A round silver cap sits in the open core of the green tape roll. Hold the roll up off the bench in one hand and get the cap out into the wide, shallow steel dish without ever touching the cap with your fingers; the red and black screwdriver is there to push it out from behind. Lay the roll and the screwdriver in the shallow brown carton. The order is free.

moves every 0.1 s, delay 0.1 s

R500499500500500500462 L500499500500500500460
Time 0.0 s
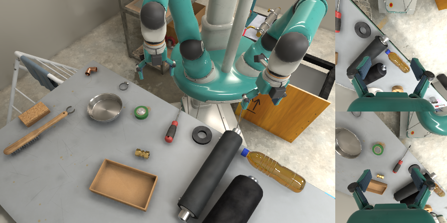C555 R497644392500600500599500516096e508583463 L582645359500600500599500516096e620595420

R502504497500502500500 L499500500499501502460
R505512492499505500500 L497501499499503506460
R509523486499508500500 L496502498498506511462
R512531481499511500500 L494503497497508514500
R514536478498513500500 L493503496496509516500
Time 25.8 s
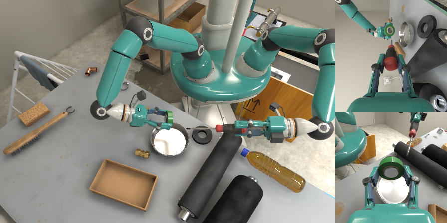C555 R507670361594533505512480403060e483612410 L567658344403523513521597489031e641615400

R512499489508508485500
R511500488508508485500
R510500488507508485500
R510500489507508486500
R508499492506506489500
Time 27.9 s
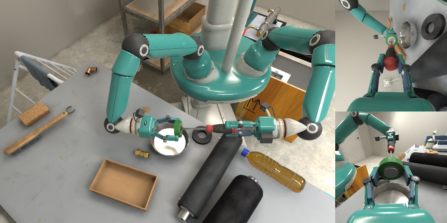C555 R515671351599495487487500401060e480622404 L559659345403522513521597489031e636616399

L495499501
L494500502
L493500502
L492501502
L492501502
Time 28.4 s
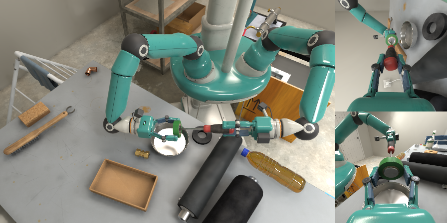C555 R514671351599495487487500401060e480622404 L557660345403523513521597489031e635616399

L491501503
L491501503
L491501503
L491501503
L491501503
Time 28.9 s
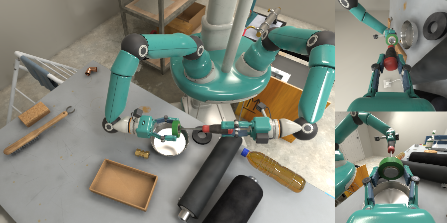C555 R513672351599495486486500401060e479623404 L556660345403523513521597489031e635616399

R507497500 L490501504
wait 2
L490501504
hold
L490502504
L490502504
L489502504
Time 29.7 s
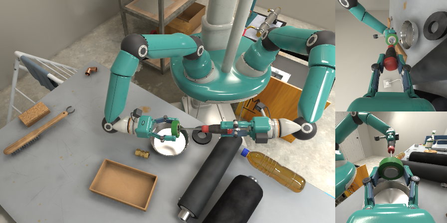C555 R513672351599495486486500401060e479623404 L556660345403523512521597489031e634616399

hold
L489502504
L489502504
hold
L489502505
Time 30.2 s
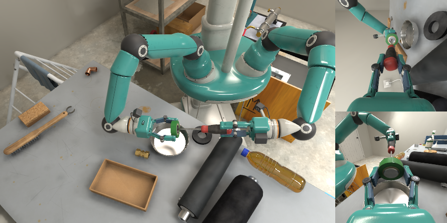C555 R513672351599495486486501401060e479623404 L555660345403522513521597489031e634616399

L488502505
hold
hold
L488502505
hold
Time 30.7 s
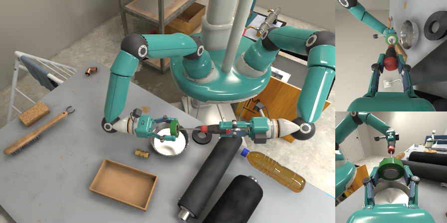C555 R513672352599496486486501401060e479623404 L555660345403523512521597489031e634616399

hold
L488502505
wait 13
L488502505
hold
hold
hold
hold
hold
hold
hold
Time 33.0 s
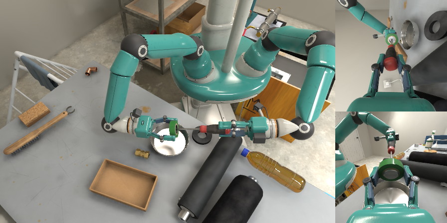C555 R513672352599496486486501401059e479623404 L554660345403523512521597489031e634616399

hold
L488502505
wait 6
L488502505
hold
hold
hold
hold
L488502505
hold
hold
hold
hold
L488502505
hold
hold
hold
L488502505
hold
hold
hold
L488502505
hold
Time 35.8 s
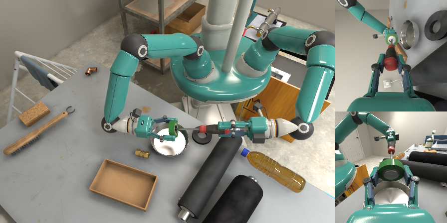C555 R513672352599496486486501401060e479623404 L554660345403523512522597489031e633616399

hold
hold
L488502505
hold
hold
L488502505
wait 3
L488502505
hold
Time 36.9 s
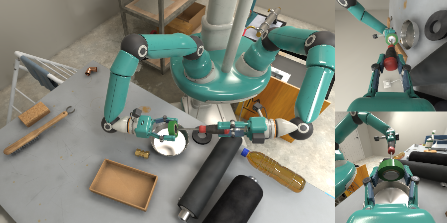C555 R513672352599496486486501401059e479623404 L554660345403523512522597489031e633616399

L488502505500501501500
hold
hold
hold
hold
hold
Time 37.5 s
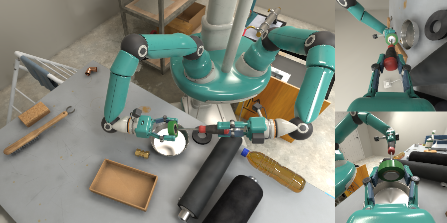C555 R513672352599496486486501401060e479623404 L553660345403523512521597488031e633616399

hold
L490501505
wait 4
L490501505
hold
hold
hold
L490501505
hold
hold
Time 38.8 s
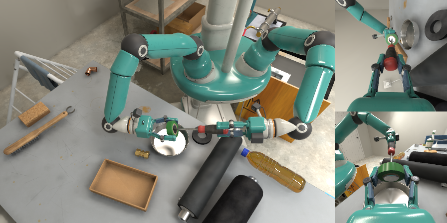C555 R513672352599496486486501401059e479623404 L553661345403523512522597488031e633616399

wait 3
L490501505
hold
hold
L492501504
hold
hold
L490501505
L491501505
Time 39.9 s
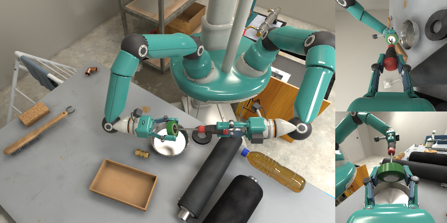C555 R513672352599496486486501401059e479623404 L553661345403523512521597488031e633616399

L492500505
L492501504
L490501504
L491501505
L492500505
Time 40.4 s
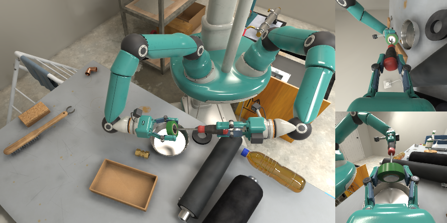C555 R513672352599496486486501401059e479623404 L552661345403523512521597488031e633617399

L492500505
L491501504
hold
L492501504
L492501505
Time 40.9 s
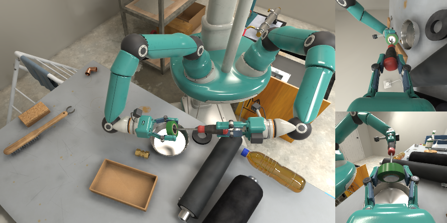C555 R513672352599496487487501401059e479623404 L552661345403523512521597488031e633616399

L491501505
hold
L492501504
L492501504
L491501505
L492501505
hold
L492501504
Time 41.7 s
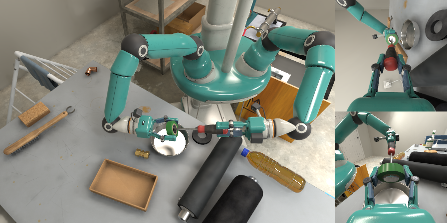C555 R513672352599495487487501401059e479623404 L552661345403523512521597488031e633616399

L491501504
hold
L493500504
L492501505
L491501505
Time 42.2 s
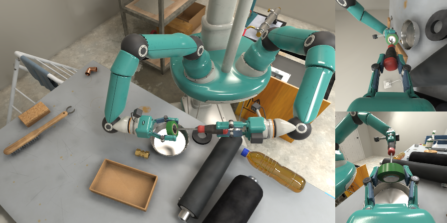C555 R513672352599495487487501401059e479623404 L553661345403523512521597488031e633616399

L492501504
hold
L492501504
L491501505
L492501505
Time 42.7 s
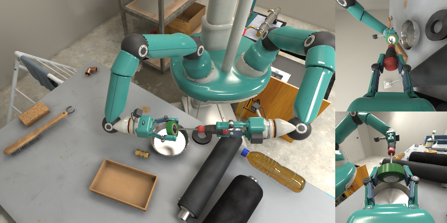C555 R513672351599495487487501401059e479623404 L552661345403522512521597488031e633617399

L493500504
L493501504
L491501504
L492501504
L493500504
hold
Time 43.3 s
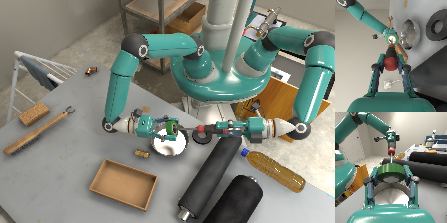C555 R513672352599495487487501401059e479623404 L552661345403523512521597488031e632617399

L492501505
L492501504
L494501504
L493501504
hold
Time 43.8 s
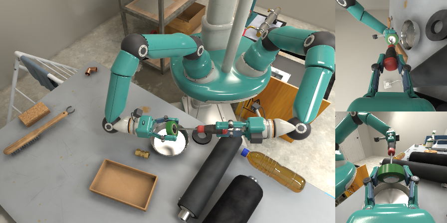C555 R514672352599495487487501401059e479623404 L552661345403522512521597488031e632617399

hold
L494500504
L493500504
L492501504
L493501504
hold
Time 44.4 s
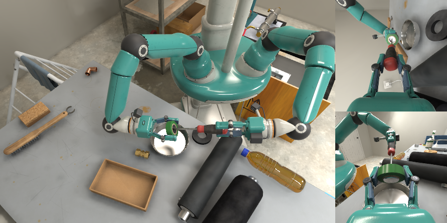C555 R513672352599495487487501401059e479623404 L552661345403522512521597488031e632616399

hold
L492500504
L493500504
L494500504
L494501504
L493501504
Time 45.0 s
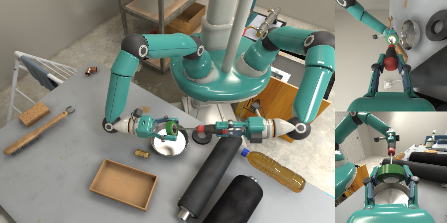C555 R514672351599495487487501401059e479623404 L552661345403522512521597488031e632616399

L493501504
L494500504
hold
L492501504
hold
hold
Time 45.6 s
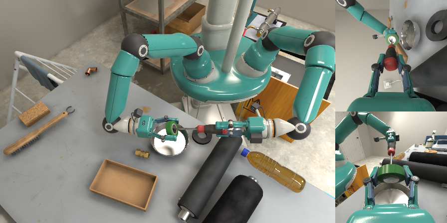C555 R514672352599495487487501401059e479623404 L552661345403522512521597488031e632616399

hold
L497500503
L501499503
L505497502
L507497501
R502495500 L506499501501500502500
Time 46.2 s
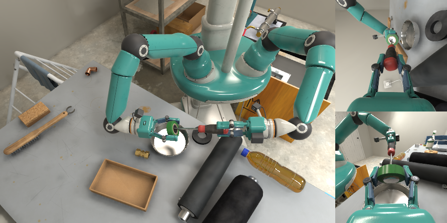C555 R515671351599495487487501401059e480622404 L553660345403522512521597488031e633616399

R500494500 L504501501501498504500
R500493501 L502501501500498505500
R500493501 L502501501500498505500
R500493501 L502502502500499505500
R500493501 L503502501500498505500
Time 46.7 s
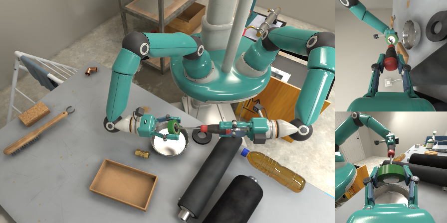C555 R515669351599495487487501401059e480621404 L555661346402516511515598490031e635617398

R500493501 L503501501500498504500
R500494501 L502501502501499504500
R500496501 L500500502
L497500501500500501500
R501498500 L496499501
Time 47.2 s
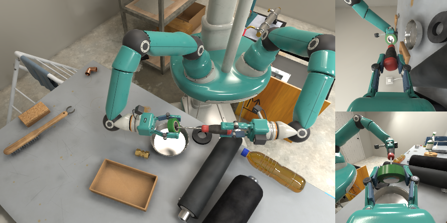C555 R515667351599495487487500401059e481619405 L556663346401509508508599491031e636619398

R503498500 L495499502
R504498500 L494499502
R506498500 L492499502
R507498500 L491500502
R508497500 L492501503500500500500
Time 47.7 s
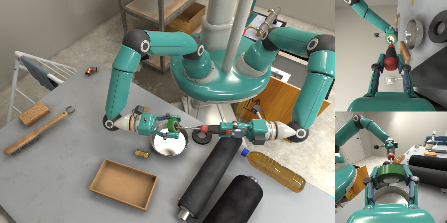C555 R515667351599495487487500401059e481619405 L555663346401509508508599490031e636619397

R509497500 L491501503
R510497500
R510498500 L490500504
R511498500 L489500504
R511497500
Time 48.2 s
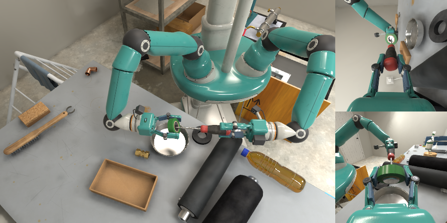C555 R516667351599496486486500401059e481619405 L555663346401508508508599490031e636619397

R512497500 L488501504
R512497499
R512497499
R509497500 L491500504
hold
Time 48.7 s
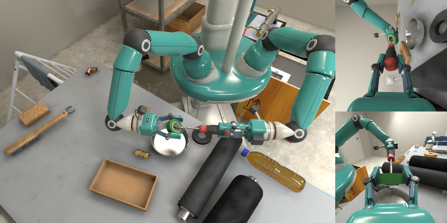C555 R517666351599495487487500401059e482618405 L554663346401508508508599490031e635619397

R510498500 L490500504
R511497500 L489500504
R512497500
R512497500
L489500504
hold
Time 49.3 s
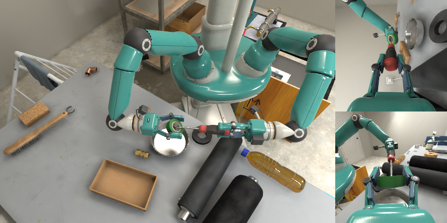C555 R518666351599496487487500401059e482618405 L554663346401509507508599490031e635619397

hold
hold
hold
hold
R508498499500500499490 L502498503
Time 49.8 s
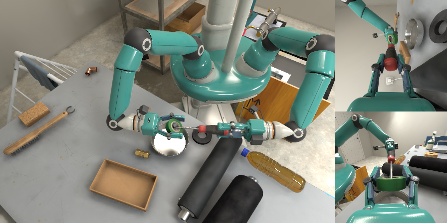C555 R519666351599496487487500401058e482618405 L554663346401509507509599490031e635619397

L512496501
L522495499
L527493497500501500500
L523490497499500496500
L515485499499500492500
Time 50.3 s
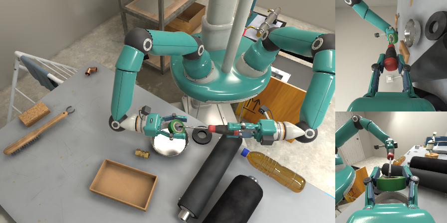C555 R521666350599495487487501401058e483617405 L563662345401510508509599490031e639618398

L504480501498500487500
L495475501498500484500
L491473501497500482500
L492473502497500482500
L492473502497499482500
